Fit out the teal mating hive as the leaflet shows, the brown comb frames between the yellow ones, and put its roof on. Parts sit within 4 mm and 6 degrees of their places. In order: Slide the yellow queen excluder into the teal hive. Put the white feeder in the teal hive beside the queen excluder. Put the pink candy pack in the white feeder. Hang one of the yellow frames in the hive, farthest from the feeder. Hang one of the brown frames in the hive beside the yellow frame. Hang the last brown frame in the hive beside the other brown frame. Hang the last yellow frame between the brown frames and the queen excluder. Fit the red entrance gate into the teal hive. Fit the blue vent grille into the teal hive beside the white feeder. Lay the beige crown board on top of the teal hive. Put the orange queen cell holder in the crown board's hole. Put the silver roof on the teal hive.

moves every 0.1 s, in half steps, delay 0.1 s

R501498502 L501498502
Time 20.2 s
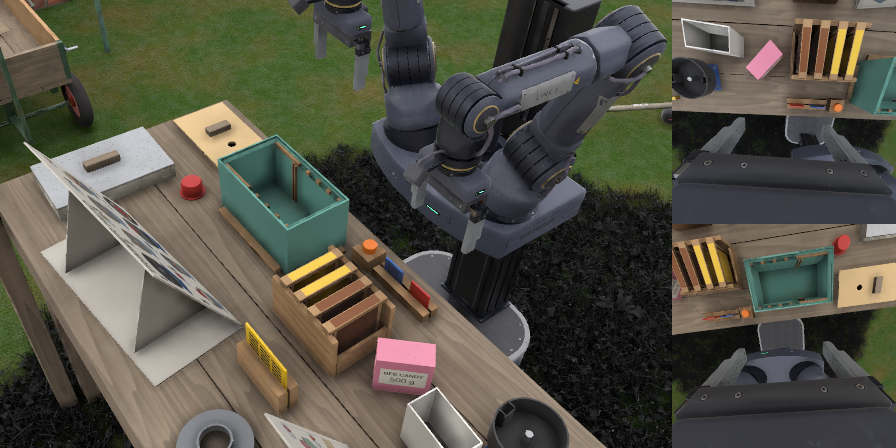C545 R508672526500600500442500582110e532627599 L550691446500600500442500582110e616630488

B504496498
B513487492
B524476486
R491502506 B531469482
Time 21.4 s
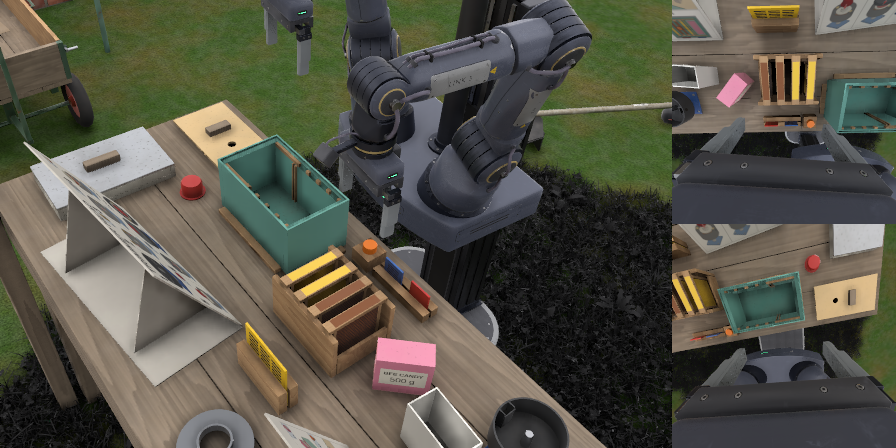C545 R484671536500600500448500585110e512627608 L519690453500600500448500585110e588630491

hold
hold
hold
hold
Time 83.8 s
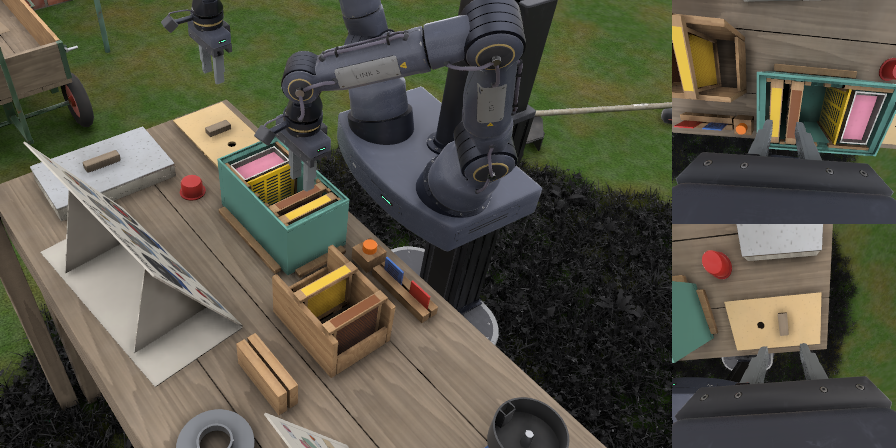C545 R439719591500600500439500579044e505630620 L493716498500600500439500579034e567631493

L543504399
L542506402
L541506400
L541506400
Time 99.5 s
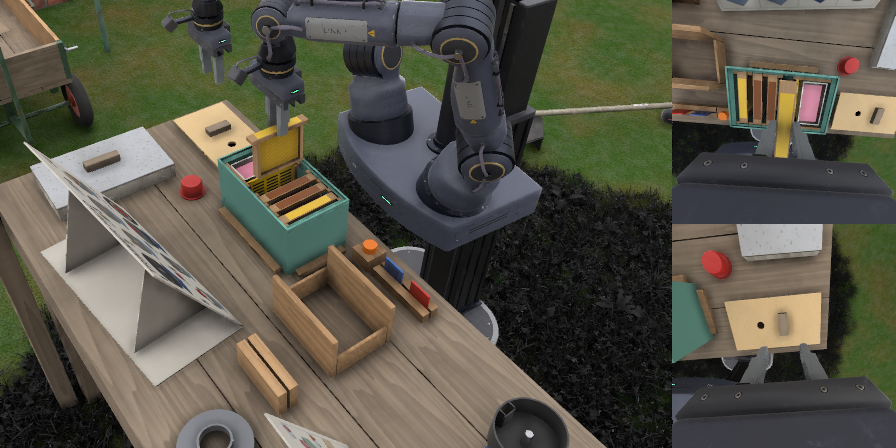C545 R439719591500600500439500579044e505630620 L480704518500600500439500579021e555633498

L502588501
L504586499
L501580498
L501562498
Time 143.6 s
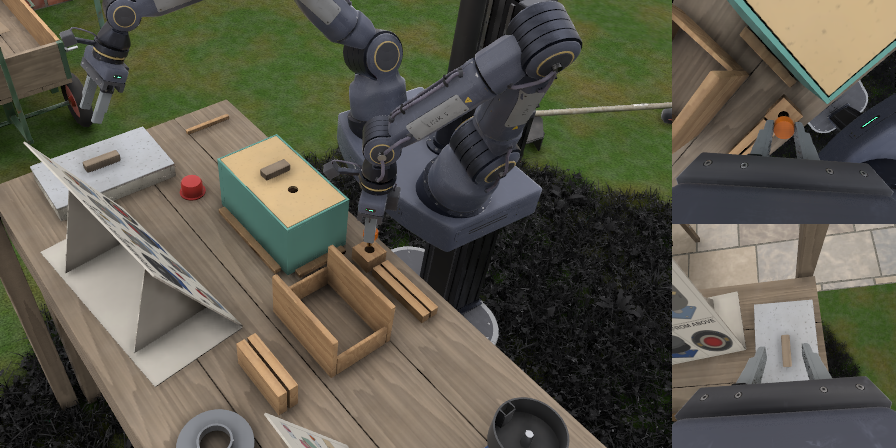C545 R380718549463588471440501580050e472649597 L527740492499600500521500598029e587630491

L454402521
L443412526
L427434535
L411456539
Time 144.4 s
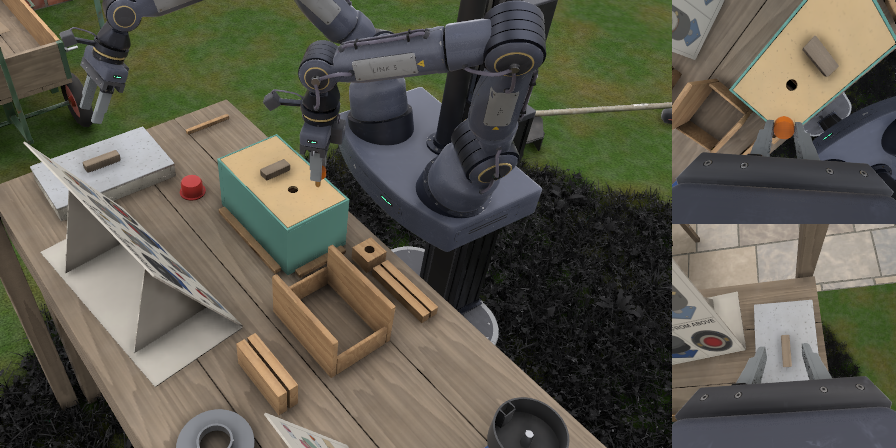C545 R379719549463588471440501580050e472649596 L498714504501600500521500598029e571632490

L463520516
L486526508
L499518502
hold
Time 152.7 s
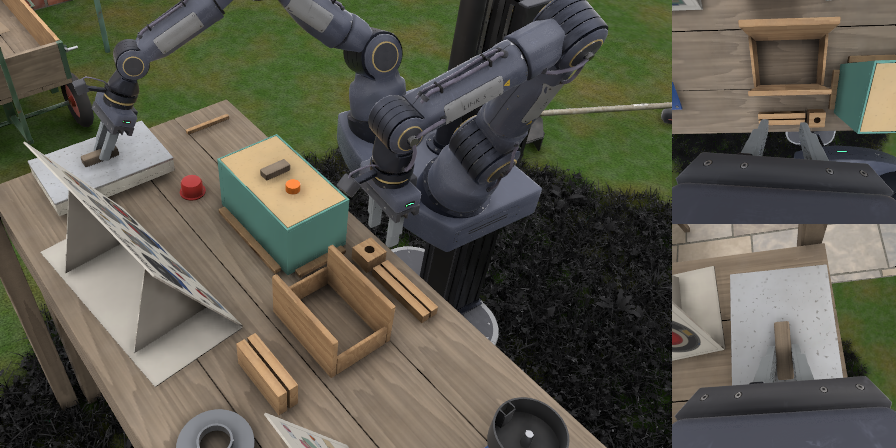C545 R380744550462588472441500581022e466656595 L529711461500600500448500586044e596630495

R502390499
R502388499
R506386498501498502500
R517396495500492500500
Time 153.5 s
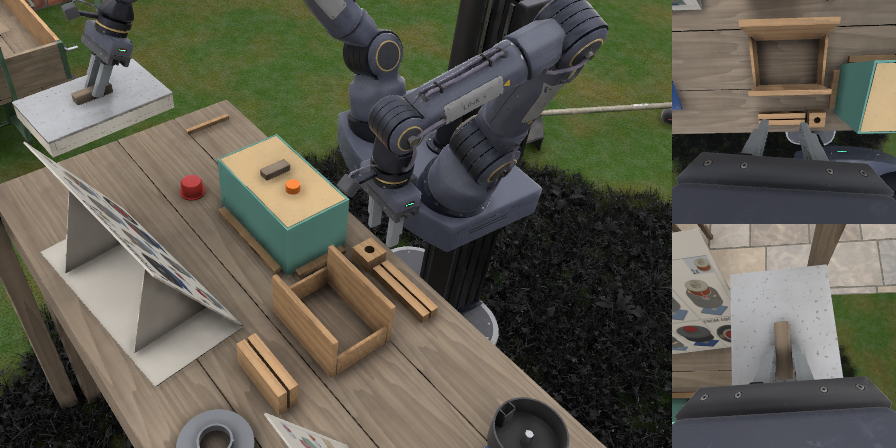C545 R387702547466588468432500574022e478643599 L529711461500600500448500586044e596630495

R583494471500464500500
R586496472500462500500
R584496473500462500500
R584498473500464500500
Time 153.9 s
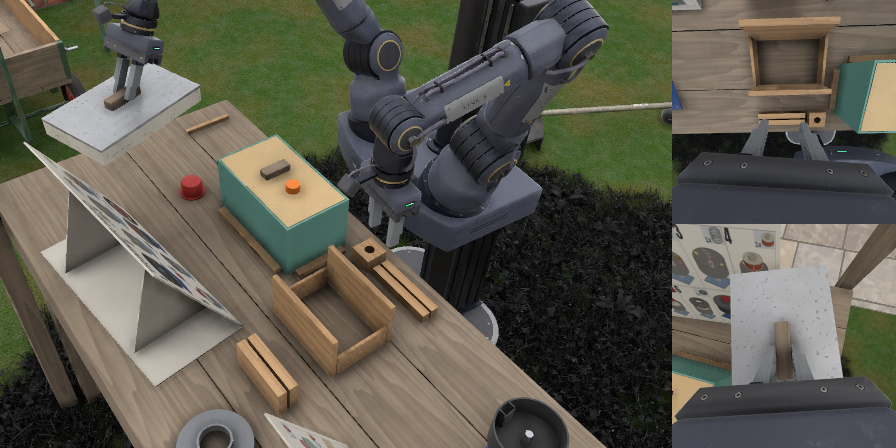C545 R404700541475588460415500553022e485638605 L529711461500600500448500586044e596630495

R584498473500464500500
R586496472500462500500
R586496474500462500500
R584496475500464500500
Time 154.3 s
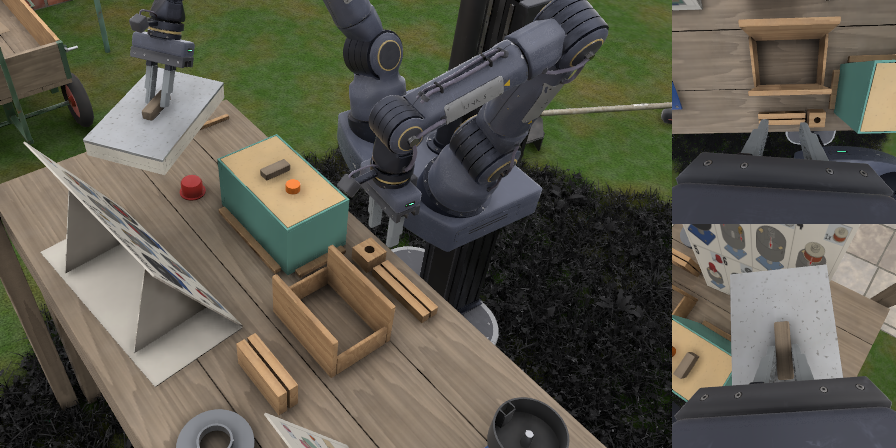C545 R422700535487588455404499527022e490635609 L529711461500600500448500586044e596630495

R586496472498462499500
R586496472499462498500
R584496475500464500500
R584496475500464500500
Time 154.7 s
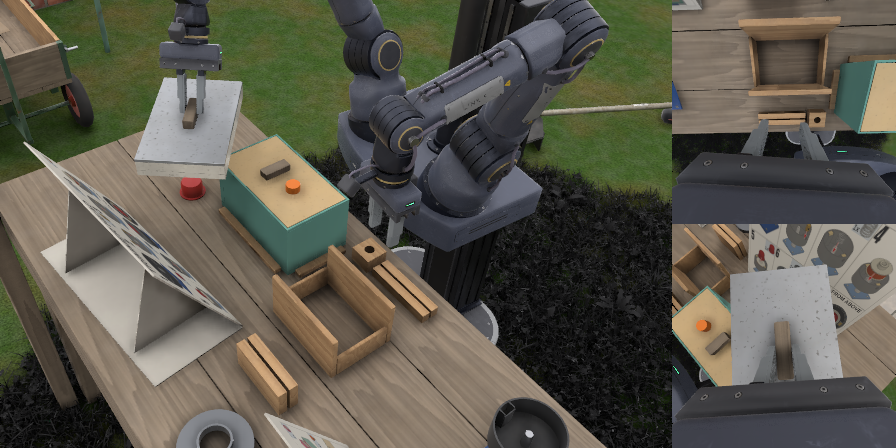C545 R440700529500588453400500499022e493633612 L529711461500600500448500586044e596630495

R587498476500462500500
R587498476500462500500
R585496477498464501500
R583496477499464498500
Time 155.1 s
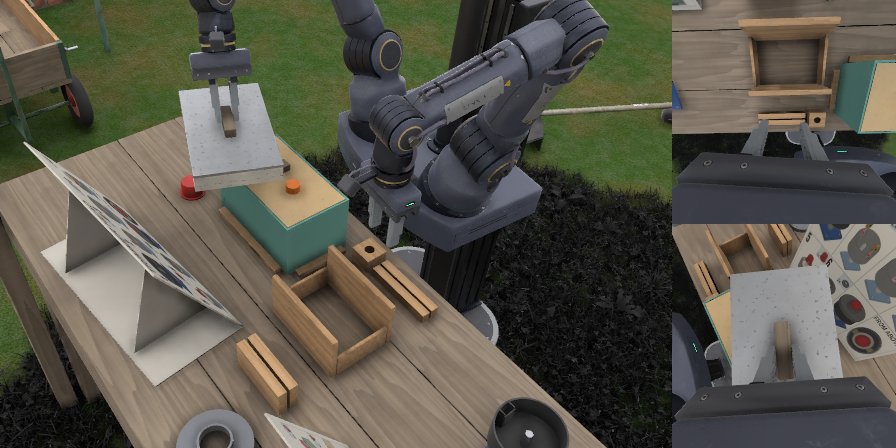C545 R458700523513589455404500472022e495632612 L529711461500600500448500586044e596630495

R583498477499464498500
R575510477500468500500
R566524482500472500500
R545548490500480500500
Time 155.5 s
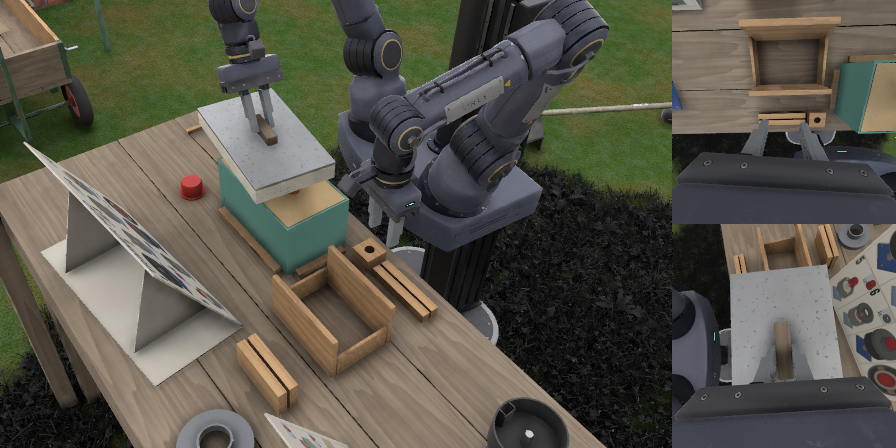C545 R475701518524588460415500448022e495632610 L529711460500600500448500586044e596630495

R526564495498488501500
R511558501
R503538503
R501518502500500500500
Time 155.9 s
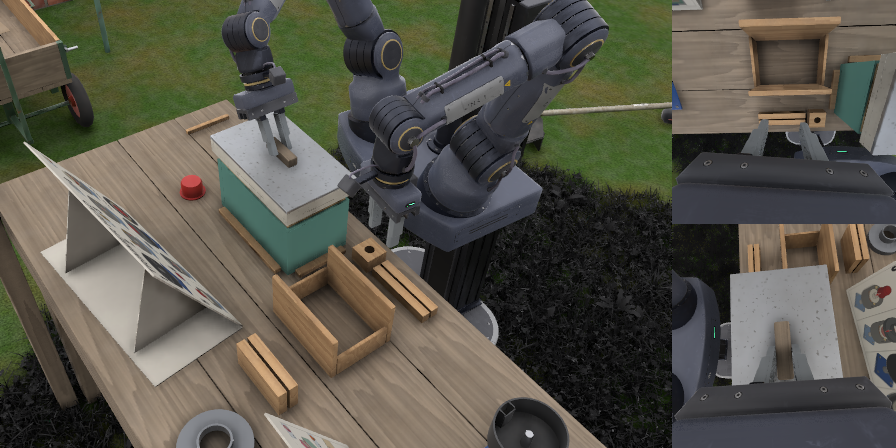C545 R482713516528588463421500439022e492634607 L529711460500600500448500586044e596630495

hold
hold
hold
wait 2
R501498504
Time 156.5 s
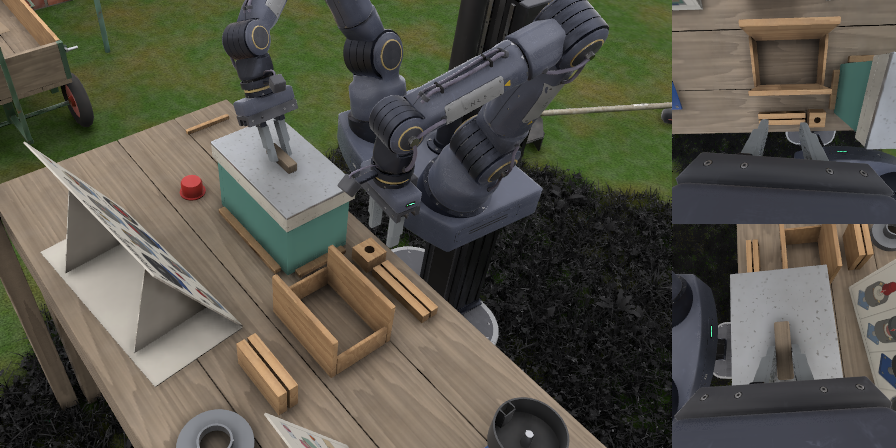C545 R482716516528588463421500439022e491634606 L529711460500600500448500586044e596630495

hold
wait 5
R501500502
R501504502
R501506502
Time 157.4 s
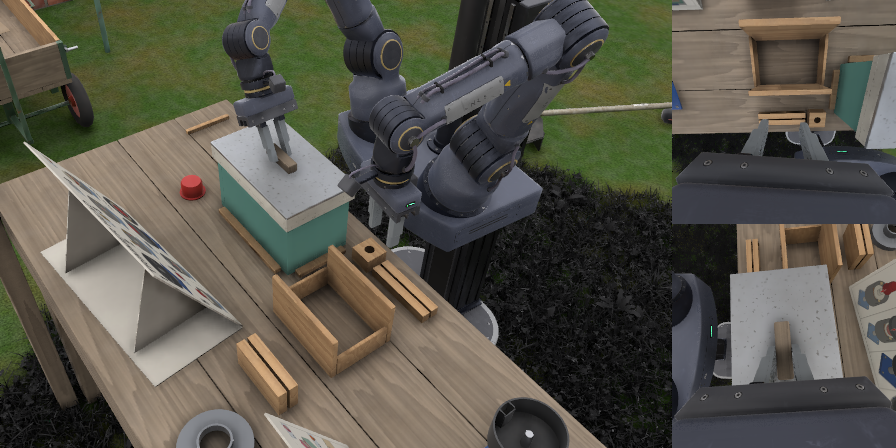C545 R482716516528588463421500439022e491634606 L529711460500600500448500586044e596630495

R501508502
R501508502
R501508502
R502508501
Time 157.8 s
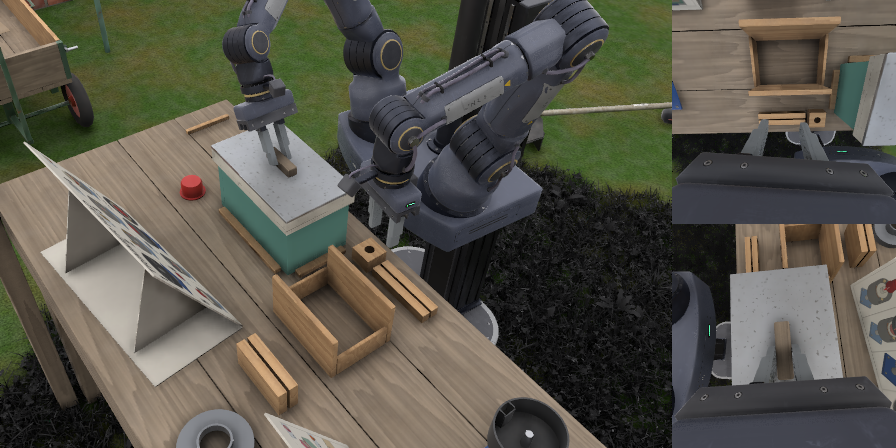C545 R482719516528588463421500439022e491635605 L529711460500600500448500586044e596630495

R502508501
R501504502
R501500502
hold
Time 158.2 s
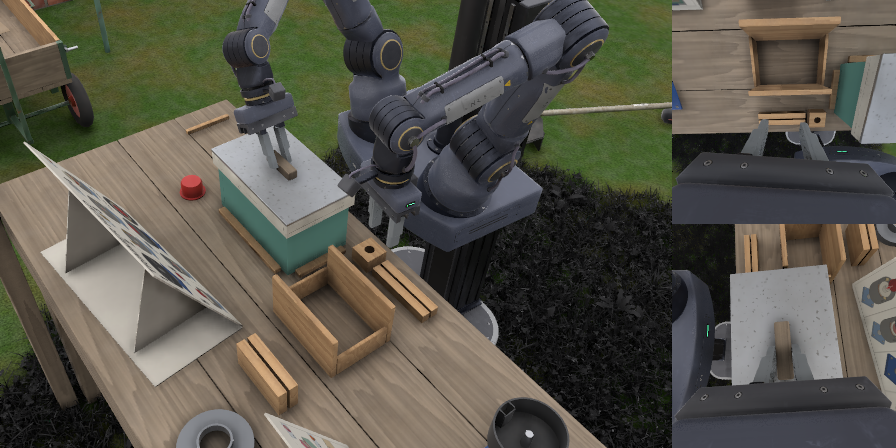C545 R482720516529588463421500439022e490635605 L529711460500600500448500586044e596630495

hold
R501500502500500500520
hold
hold
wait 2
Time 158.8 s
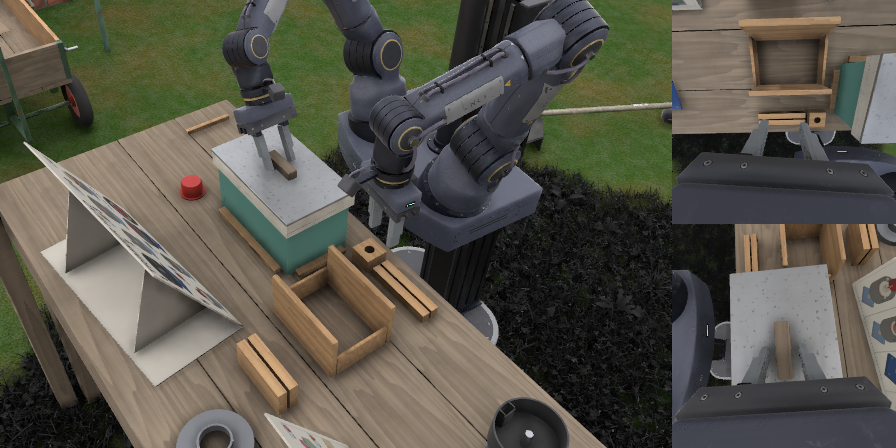C545 R482720516529588463421500439042e490635605 L529711460500600500448500586044e596630495

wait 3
R502486501
R503468503
R504442507
R505424517
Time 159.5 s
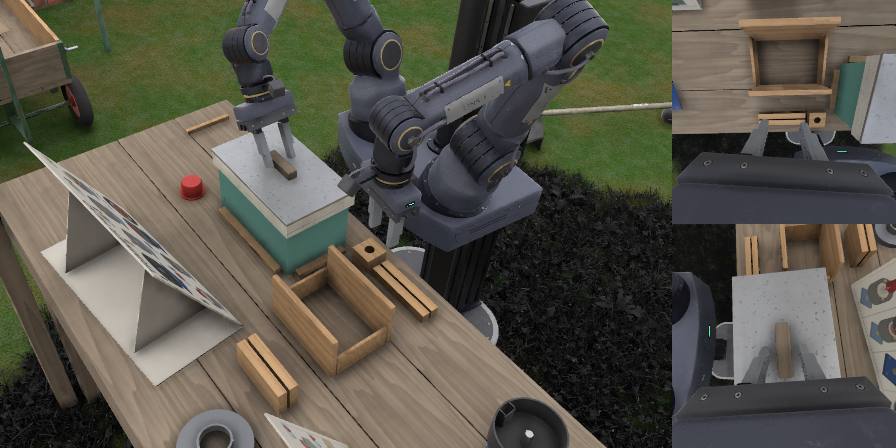C545 R482718516529588463421500439042e491635605 L529711460500600500448500586044e596630495

R509426541
R515442564
R518460582
R519476584
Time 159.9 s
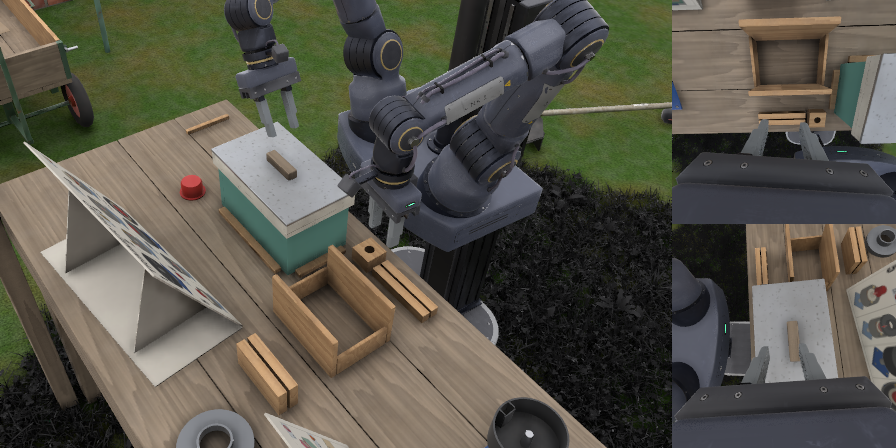C545 R483703524528588463421500439042e499631615 L529711460500600500448500586044e596630495

R516486566
R509492541
R505496519
hold
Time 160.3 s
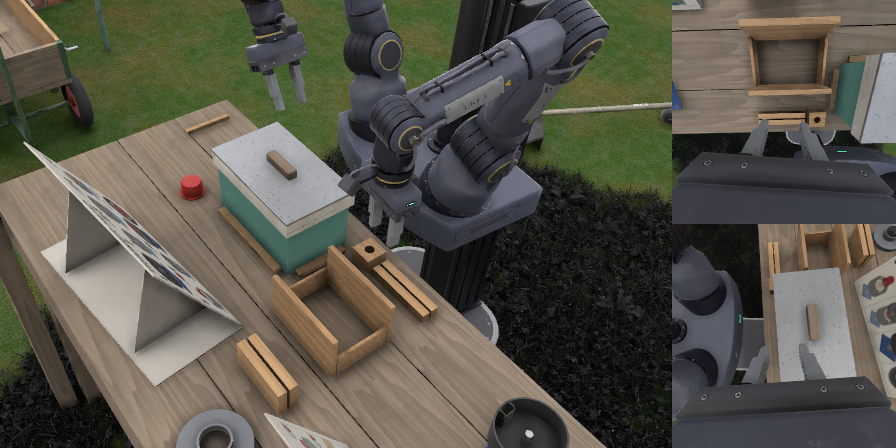C545 R486699538528588462421500439042e508630626 L529711461500600500448500586044e596630495

hold
R501500502
hold
hold
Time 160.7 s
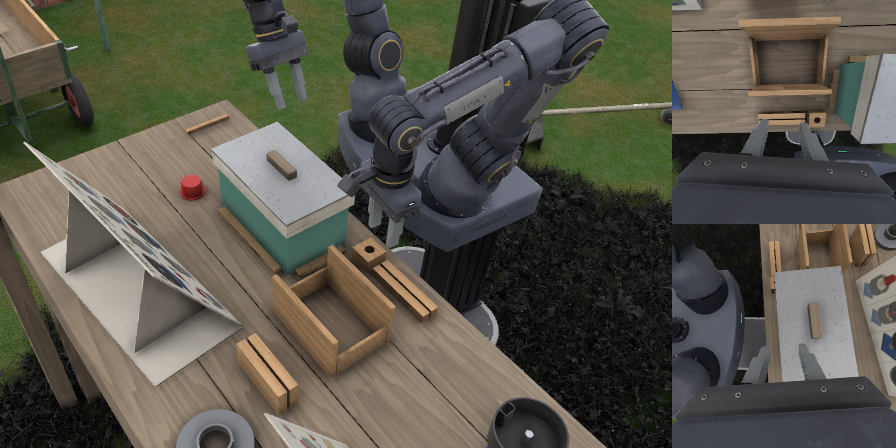C545 R486699539529588463421500439042e509630626 L529711460500600500448500586044e596630495

hold
hold
R502498501
hold
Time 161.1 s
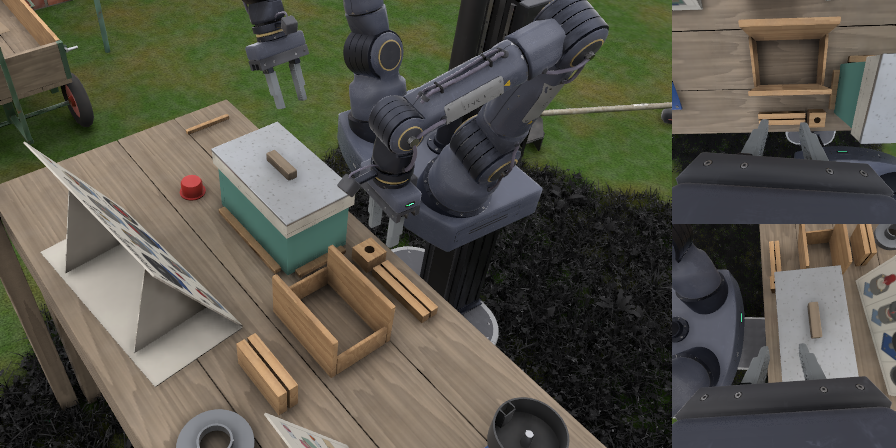C545 R486699539529588463421500439042e509630626 L529711460500600500448500586044e596630495

done
